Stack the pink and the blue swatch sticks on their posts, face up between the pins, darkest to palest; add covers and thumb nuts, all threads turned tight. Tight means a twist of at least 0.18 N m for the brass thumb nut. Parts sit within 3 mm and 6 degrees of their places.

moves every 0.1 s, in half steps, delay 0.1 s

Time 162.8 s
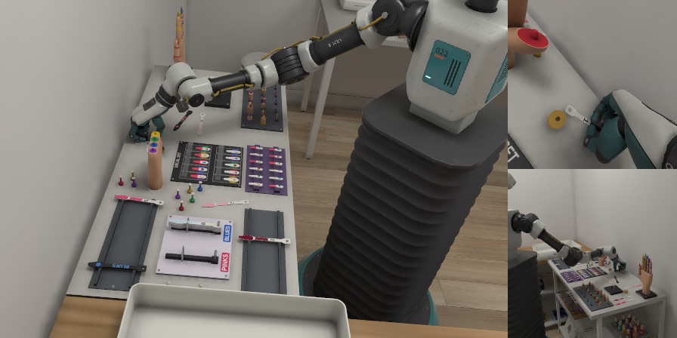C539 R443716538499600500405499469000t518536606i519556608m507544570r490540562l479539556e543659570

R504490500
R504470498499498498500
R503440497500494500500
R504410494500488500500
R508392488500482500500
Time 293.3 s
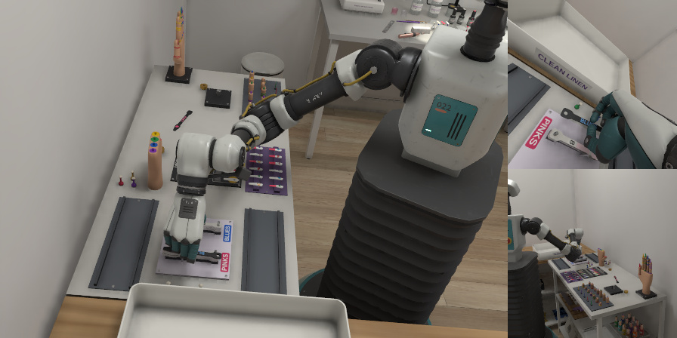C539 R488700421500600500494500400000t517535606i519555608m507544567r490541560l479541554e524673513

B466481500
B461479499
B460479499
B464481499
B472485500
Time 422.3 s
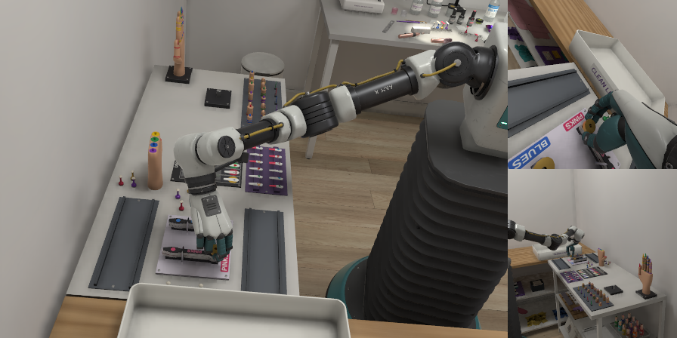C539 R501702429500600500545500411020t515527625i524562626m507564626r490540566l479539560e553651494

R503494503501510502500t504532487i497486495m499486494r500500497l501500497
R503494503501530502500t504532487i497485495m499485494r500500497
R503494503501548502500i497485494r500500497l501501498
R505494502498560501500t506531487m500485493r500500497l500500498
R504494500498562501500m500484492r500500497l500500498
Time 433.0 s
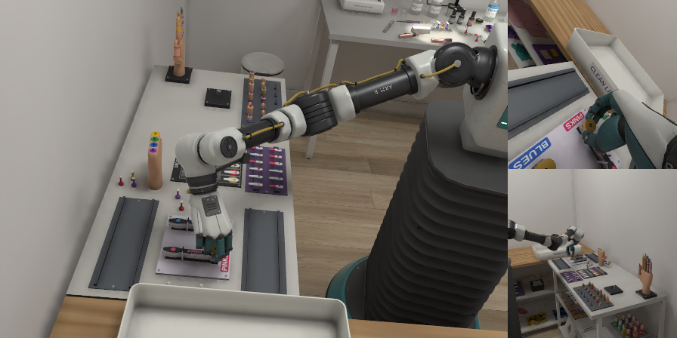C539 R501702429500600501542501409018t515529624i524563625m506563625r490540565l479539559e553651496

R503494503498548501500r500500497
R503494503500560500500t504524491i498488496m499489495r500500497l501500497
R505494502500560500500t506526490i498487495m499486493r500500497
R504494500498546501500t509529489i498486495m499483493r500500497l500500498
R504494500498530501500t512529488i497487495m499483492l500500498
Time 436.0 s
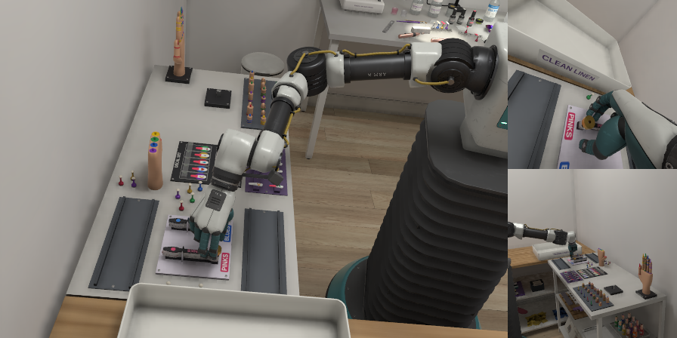C539 R500702431500600500463500407044t513511625i524571625m506570625r490540566l478539559e549638522

Rt503513500
R504496500t505512500i499498500
R506496499
hold
hold
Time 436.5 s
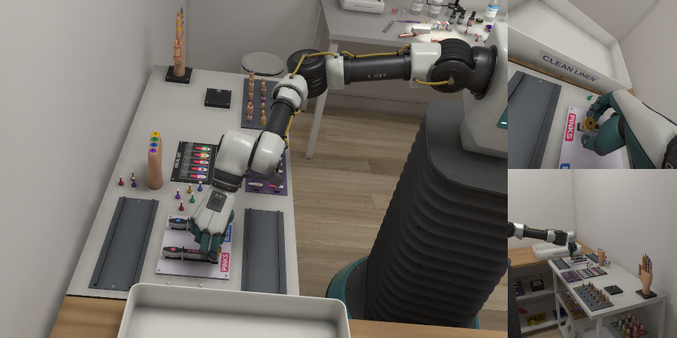C539 R501702430500600500464500407031t514523625i523569625m506570625r490540566l478539559e549639522

Ri501500500
hold
R503496501500498500500t500501500m500499500
R503496501500482500500
R502496504502460499500
R502494504500444500500
R503496501500436500500
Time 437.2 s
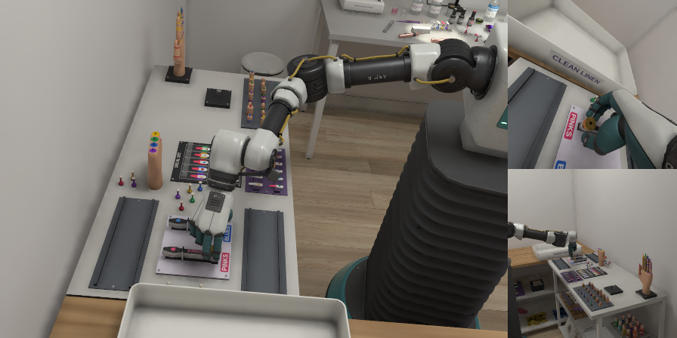C539 R501702430500600501476501403029t515525625i524569625m506569625r490540566l478539559e549641520

R503496501500430500500
R504496500500430500500
R503496503500436500500
R503496503501442502500
R505494502500460500500
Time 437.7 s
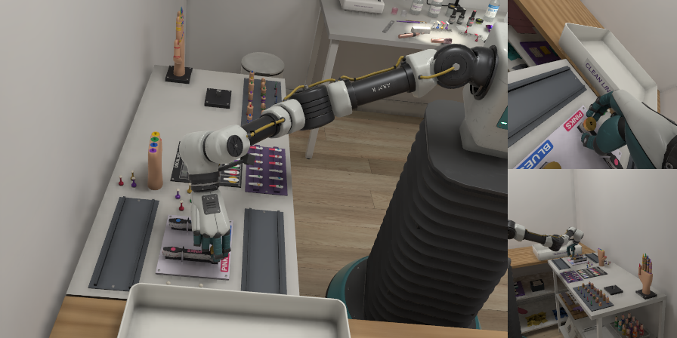C539 R500703430500600500537500407029t515525625i524569625m506569625r490540566l478539559e552651502

R507494501
hold
hold
hold
hold
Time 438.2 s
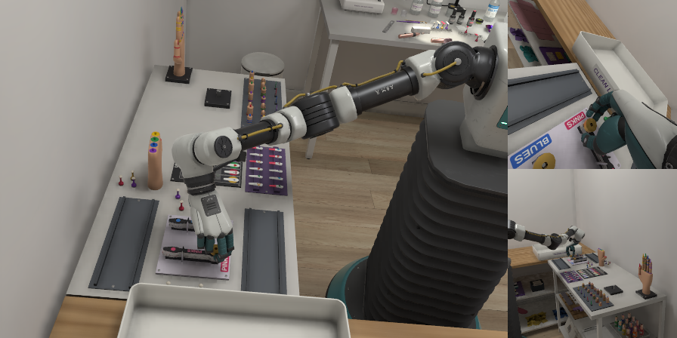C539 R501702430500600500548500412029t515525625i524569625m506569625r490540566l478539559e553650492

R503496503
R502496505
R501496508
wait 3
R505494498500502500500t500505500i500495500m501500500
R508494494500504500500m500501500
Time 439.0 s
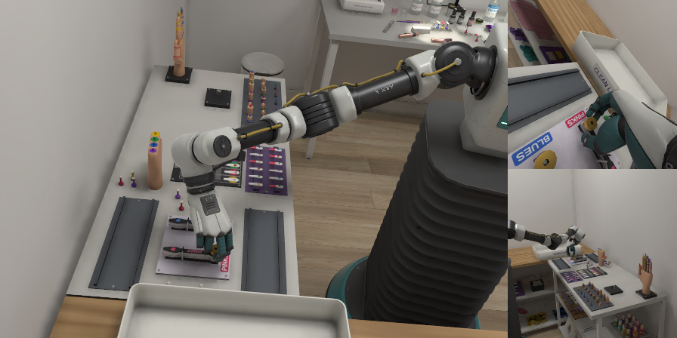C539 R500702430500600500548500412029t515525625i524569625m506569625r490540566l478539559e553650493

R508494494499504503500t500505500i499494500m500501500
R506496499499506503500t500505500i499494500m499500500
R504494500500506500500t501500500i500494500
R504496500499506498500t501511497i499495498m500495499r500500499l501500499
R503496501500506500500t503523492i498490496m500490497r500500497l501500498
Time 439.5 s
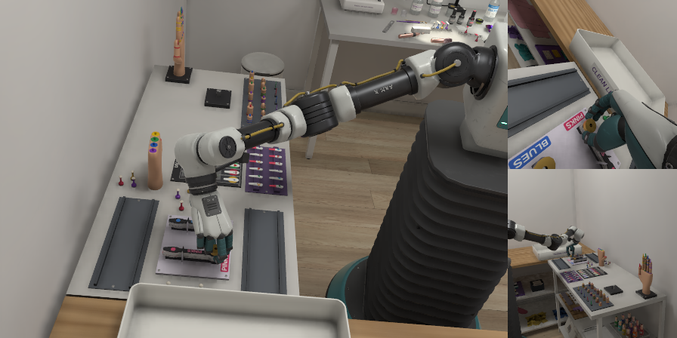C539 R501702429500600501544501410023t514529625i524563626m506570625r490540566l478539559e553651495

R503496503500510500500t504533486i497486494m500486494l501500497
R503494503499528503500t504530487m500490496r500500497
R504494500499548503500t504530487i497483494m500490496r500500497l500500498
R504494500498560501500t505530488r500500497l500500498
R504494500498562501500t508529488m499489496r500500497l500501498
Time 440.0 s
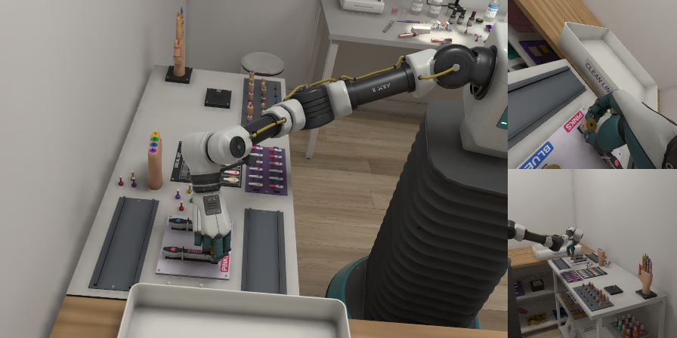C539 R501703429499600501526501404016t512532624i524562625m507565624r490540562l479540556e552651505

R504494498498562501500t511530488r500500497l501501498
R504494498498560501500
R503496501500492500500t515530488i497487495m499487495r500501497l500501498
hold
Rm499484493l500501498
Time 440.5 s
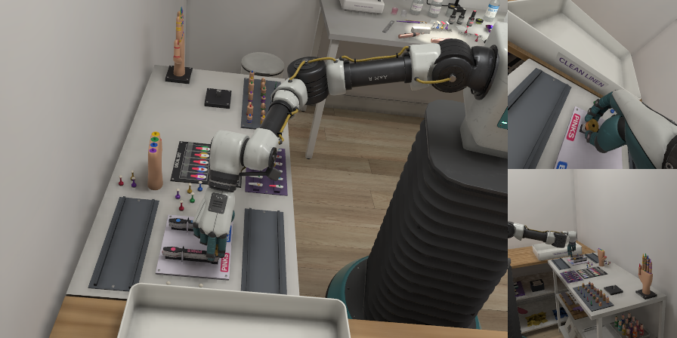C539 R502702429500600501487501401015t511533624i524559625m506567625r490540558l479541553e550643518

Ri498488495m499486494r499501499l500501499
hold
R496496502t501522491i498492497m500489496
R490494502499498503500t493498501i500500501m501497499r501500500
R486494504499494503500t491482506i501505501m501504501
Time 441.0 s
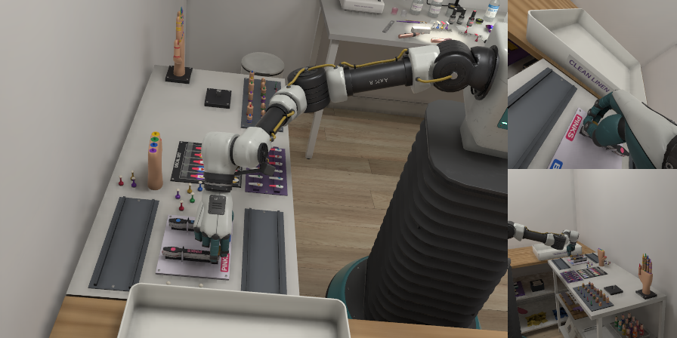C539 R503703428501600501499501400000t525550618i523555623m505563623r490541556l478542551e550646515

R486494504499492503500t491480506i501506501m500507501
R489494505501490502500t491479505i500507500m500508501
Rt489474505i500509501m500505501r500498503l500499501
Rt487471505m500500501r499499506l501497503
Rt484468505l501497504
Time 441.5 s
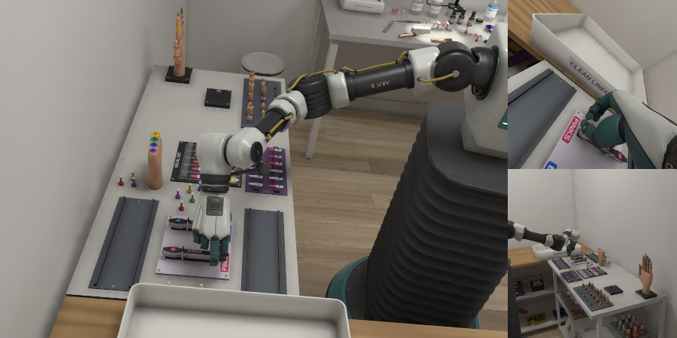C539 R502702427501600499505499400009t528543619i523564625m506570624r491541557l478542551e551649511

Rt482466505i500502500r500499503l500498505
Rt480463504r500500502
R490492518t477452500i500510500m500509500r500500502l500500503
R499472507501498502500t487474496i500515500m500516500r500500502
R504438500t503499499i500513500r500500502l501500502
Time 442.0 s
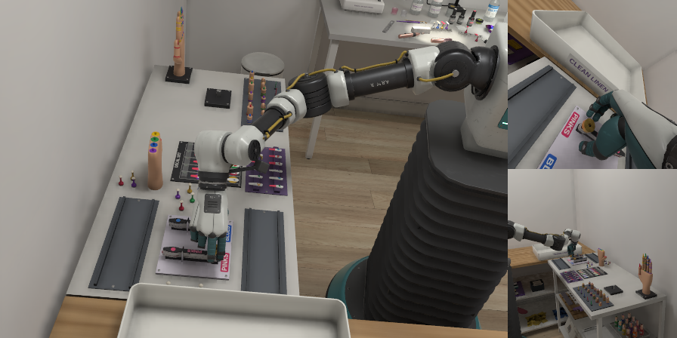C539 R500702429500600500504500400050t510505624i524571625m506571625r490540563l478539558e551648512

R508408499t508512502
R506388499t507513503r500501501l500500501
R507386501
R505400502500500500500
R503424503t501501500
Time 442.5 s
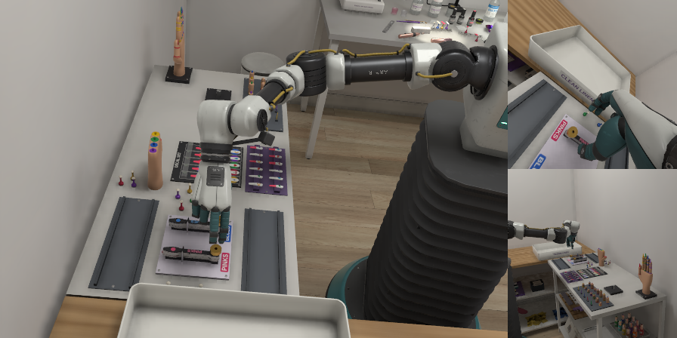C539 R501681428499600501505501400061t514508625i524584625m506585625r490540566l479539560e547633516

R503450503500500500500
R503474503
hold
hold
hold
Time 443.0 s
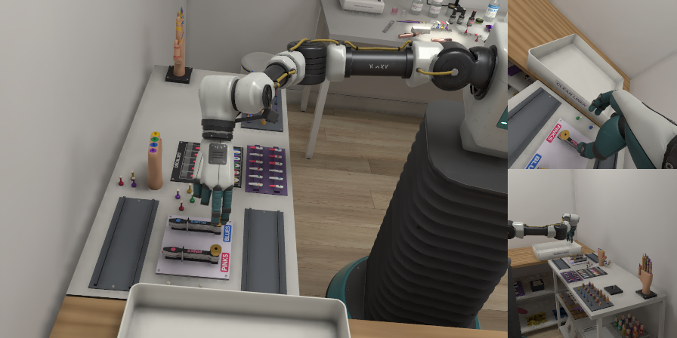C539 R501670428499600501505501400060t515509625i524584625m506585625r490540566l479539560e546628516

hold
hold
hold
hold
hold
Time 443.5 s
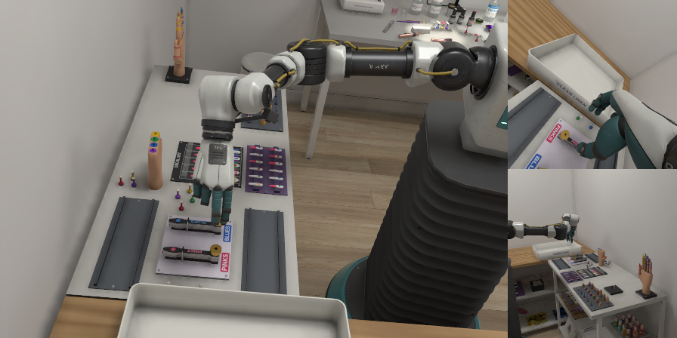C539 R501670428499600501505501400060t515509625i524584625m506585625r490540566l479539560e546628516

hold
hold
hold
hold
hold
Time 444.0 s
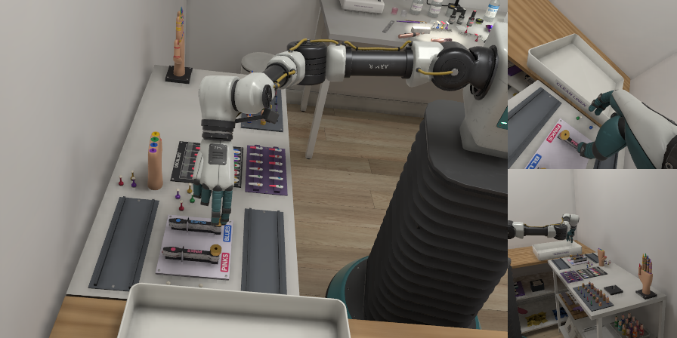C539 R501670428499600501505501400060t515509625i524584625m506585625r490540566l479539560e546628516

done
